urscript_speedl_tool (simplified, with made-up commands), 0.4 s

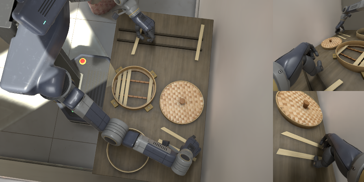R 218 1434 45, -8 99 -9, 68 12 73, 29, tips 16 15 111, 16 76 109, 7 43 75, -10 40 66, -22 40 59. L 33 1326 544, 13 86 -49, -81 37 44, 8, tips 18 -30 106, 18 -64 108, 6 -43 74, -10 -40 66, -21 -39 60. Base. Camera 1463, -1 98 22, 100 1 0

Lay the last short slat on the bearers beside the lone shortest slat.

right: speedl(in_tool([0.041, 0.011, -0.009, -0.09, -0.02, -0.14]), a=5)
right: rq_move(222)
right: set_thumb([0.002, 0.023, 0.001])
right: set_index([0.003, -0.021, 0.000])
right: set_middle([0.000, 0.000, 0.000])
right: set_ring([0.000, 0.000, 0.000])
right: set_little([0.000, 0.000, 0.000])
left: speedl(in_tool([0.000, 0.000, 0.000, 0.00, 0.00, 0.00]), a=5)
left: rq_move(234)
left: set_thumb([0.000, 0.000, 0.000])
left: set_index([0.000, 0.000, 0.000])
left: set_middle([0.000, 0.000, 0.000])
left: set_ring([0.000, 0.000, 0.000])
left: set_little([0.000, 0.000, 0.000])
set_base([0.000, 0.000, 0.000])
